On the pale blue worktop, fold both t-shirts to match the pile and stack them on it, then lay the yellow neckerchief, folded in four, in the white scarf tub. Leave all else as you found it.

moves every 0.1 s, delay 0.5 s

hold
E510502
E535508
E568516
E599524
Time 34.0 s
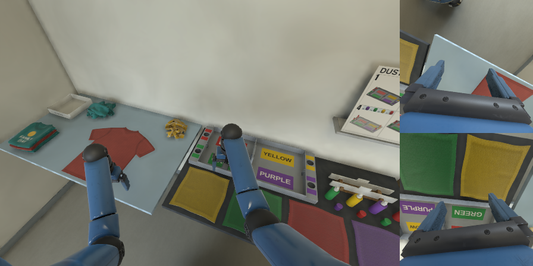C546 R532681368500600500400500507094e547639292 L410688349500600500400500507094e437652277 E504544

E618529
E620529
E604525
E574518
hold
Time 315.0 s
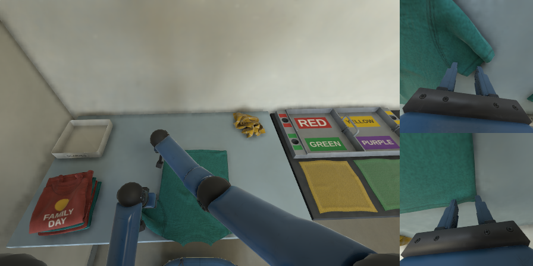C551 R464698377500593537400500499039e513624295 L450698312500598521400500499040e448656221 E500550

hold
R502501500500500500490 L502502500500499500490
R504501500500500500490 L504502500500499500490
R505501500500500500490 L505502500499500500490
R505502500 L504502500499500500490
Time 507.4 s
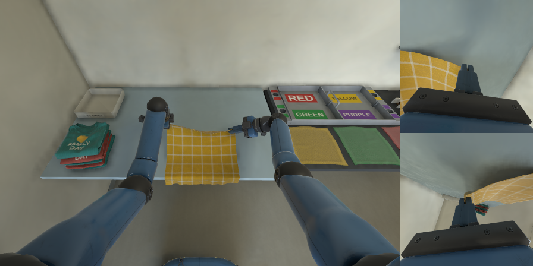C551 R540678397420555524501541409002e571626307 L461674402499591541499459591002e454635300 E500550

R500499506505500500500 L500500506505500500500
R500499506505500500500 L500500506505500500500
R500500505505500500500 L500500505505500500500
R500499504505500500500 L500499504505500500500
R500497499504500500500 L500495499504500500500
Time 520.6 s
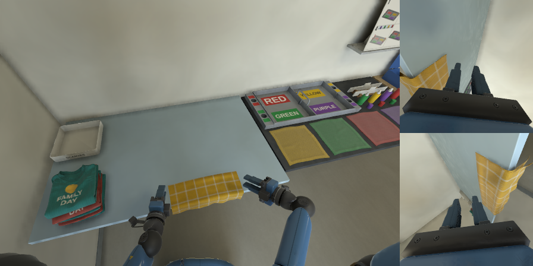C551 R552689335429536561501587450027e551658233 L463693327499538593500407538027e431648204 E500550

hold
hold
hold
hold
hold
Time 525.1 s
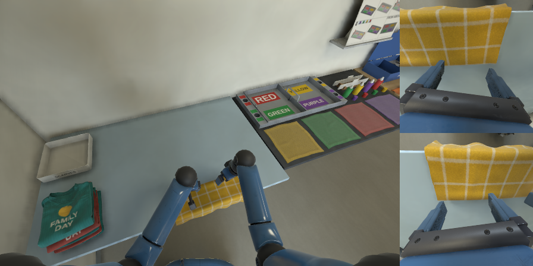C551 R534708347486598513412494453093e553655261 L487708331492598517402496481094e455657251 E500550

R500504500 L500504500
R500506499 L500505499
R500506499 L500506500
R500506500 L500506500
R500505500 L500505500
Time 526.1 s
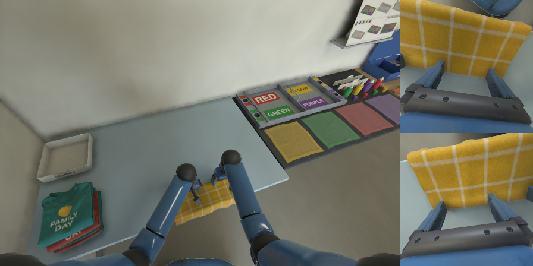C551 R531715348496600508406500466093e551654265 L488715332497600508406500465094e456656255 E500550

hold
hold
hold
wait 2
R499501502 L499501502
R498501505 L498501505
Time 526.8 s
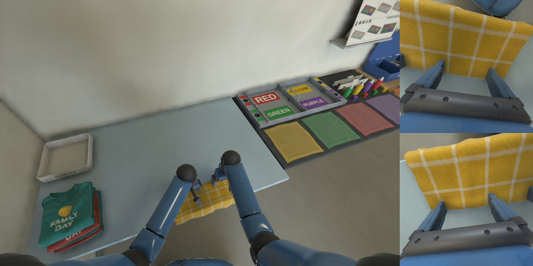C551 R531716348497600508406500466093e551654265 L488716332497600508406500465094e456656255 E500550

R497501508500500500500 L497501508
R496501511 L496501511
R496501512 L496501511
R496501512 L496501511
R496501511 L496501511500500500500
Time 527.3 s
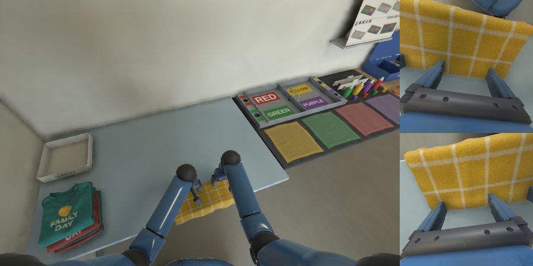C551 R531716348497600508406500466093e551654265 L488716332497600508406500466094e456656255 E500550

R496501511 L496501511
R496501511 L496501511
R496501511 L496501511
R496501512 L496501511
R496501511 L496501511
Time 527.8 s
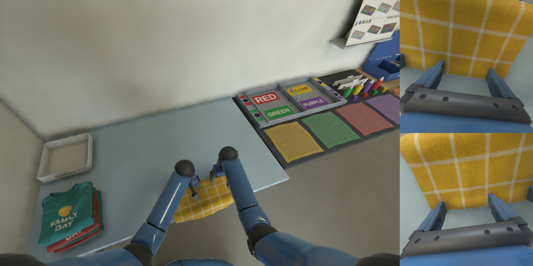C551 R529716354497600508406500466093e549652272 L486716338497600508406500466094e457655260 E500550

R496501511 L496501511
R496501511 L496501511
R496501511 L496501511
R496501511 L496501510
R496501510 L496501509
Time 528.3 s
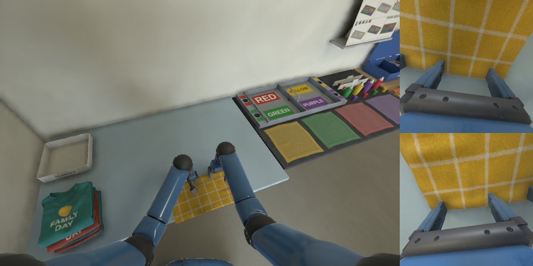C551 R527716359497600508406500466093e548650277 L484716343497600508406500466094e458654264 E500550

R497501509 L497501509
R497501507 L498501507
R498501505 L498501504
L499501502
hold
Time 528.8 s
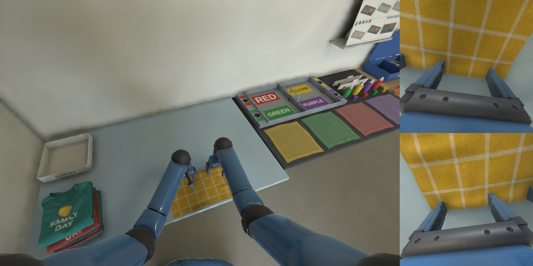C551 R525716365497600508406500466093e545646284 L482716349497600508406500466094e458652269 E500550

hold
R500500500 L500500501
R500495499 L500495501
R501489497500500500493 L501489500500500500493
R503487489 L501488500498500500495
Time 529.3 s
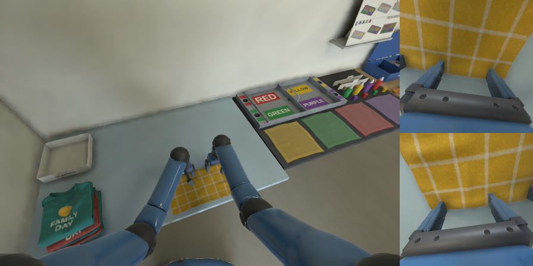C551 R524716368497600508406500466093e545644287 L481716352497600508406500466094e459652271 E500550

R506489481501500500491 L502490500497500499490
R507492476 L502493500497500499500
R506495475 L501496501498500499494
R505498475500500501496 L501497502498500499500
R505499474500500501492 L501498502497500499496
R505499474 L501498502
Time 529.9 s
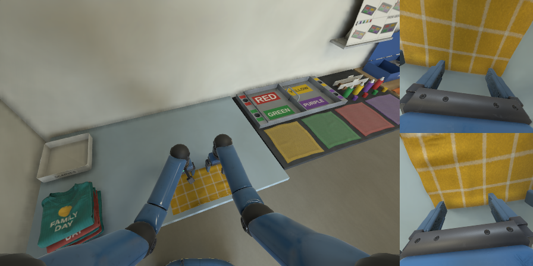C551 R525712364497600509406500466093e546646283 L481712352497600506406500466087e459652271 E500550

R505498474501500500496 L501499502498500499495
R504498474 L502499502497500499500
R502499473500500500491 L503498502497500499492
R499500475500500500500 L505499502497500499500
R494500477501501500491 L508500503497500499491
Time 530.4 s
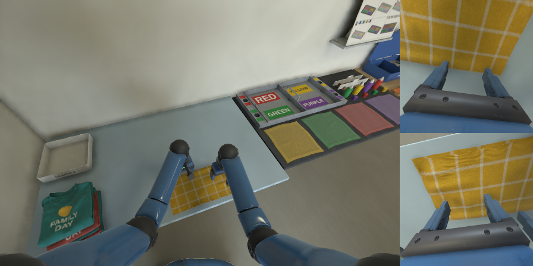C551 R528710349496599510406499466076e550654265 L482710353499600501406500466077e460650275 E500550

R486501481 L515500506497501499500
R480501486500501500494 L522500507498502499494
R478502490 L525500509499502499500
R477502491499501501496 L525501509499501499495
R479502492 L522501508
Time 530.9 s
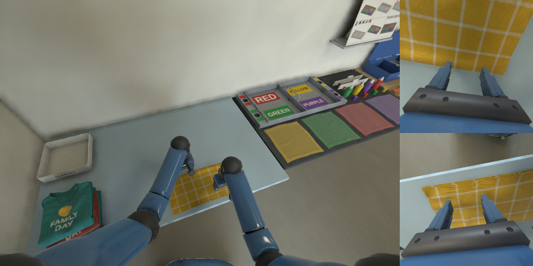C551 R528709335496599512406500466054e553657251 L484710354501600496406500466055e461647280 E500550

R483502493500501500500 L519501506499501500500
R487501495 L514501505
R491500496 L510500503
R495500498 L505500501
R499500499500500500497
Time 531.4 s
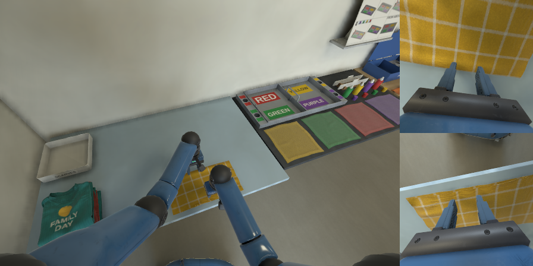C551 R517710329496599511405500468044e552657249 L497711359502600493405500468044e467641289 E500550

R500500500500500500497
hold
hold
hold
hold
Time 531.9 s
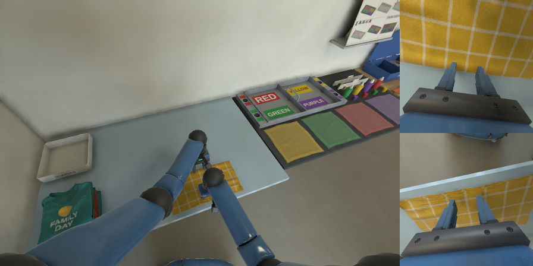C551 R512711327496599512405500469044e551657249 L502711360502600492405499469044e471638292 E500550

hold
R500501500 L500501500
R500503500 L500503500
R500505500 L500505500
R500507500 L500506500
R500507500 L500507499
R500506500 L500507500
R500506500 L500506499
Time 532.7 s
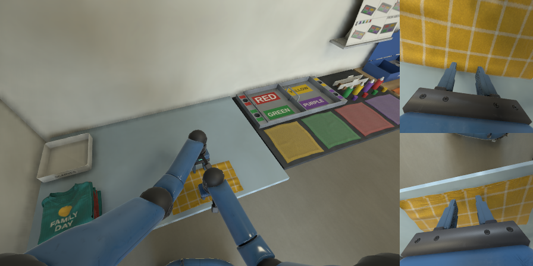C551 R513711327496599512405500468041e551657249 L502712360502600492405500469044e471638292 E500550

R500505500 L500504500
R500503500 L500504499
R500502500 L500503499500500500497
R500502500 L500501499500500500496
L500502499500500500508
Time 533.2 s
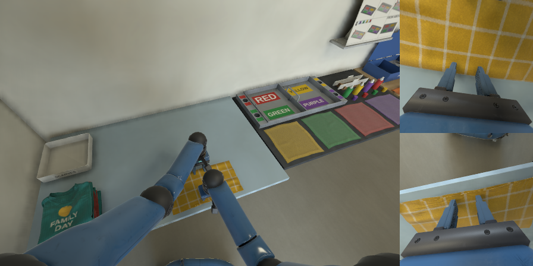C551 R513715327496599511405500469041e551657249 L502715360502600492405500469044e471637293 E500550

hold
hold
hold
hold
hold
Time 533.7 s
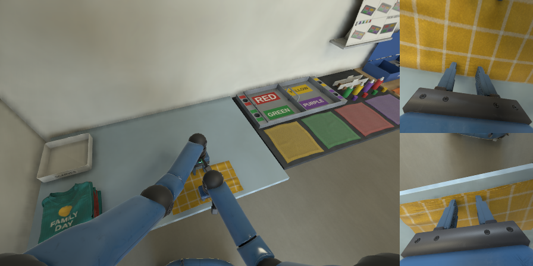C551 R513716328496599512405500469041e551657250 L502716360502600492405500469044e471637294 E500550

hold
R500502500500500500492 L499501500499500500492
hold
hold
L500502500
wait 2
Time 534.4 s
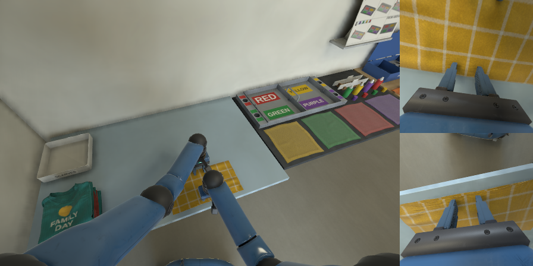C551 R512716328496599512405500468041e551657250 L502716360502600492405500469042e471637294 E500550

R500502500500500500493 L499502500500500500493
hold
hold
hold
R500502500500500500493 L500502500500500500493
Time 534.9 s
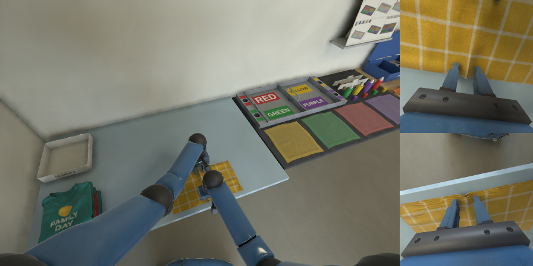C551 R512716328496599512405500469034e551657250 L502716360503600492405500469034e471637294 E500550

hold
hold
hold
R501502499499500500492 L500502499499500500492
hold
R500502500500500500500
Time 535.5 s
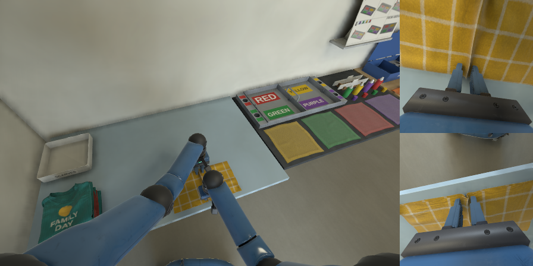C551 R512716328496599512405500469020e551657250 L502716360503600492405500469020e471637294 E500550

hold
hold
R500502500500500500495 L499502500500500500496
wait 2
L500502500499500500495
hold
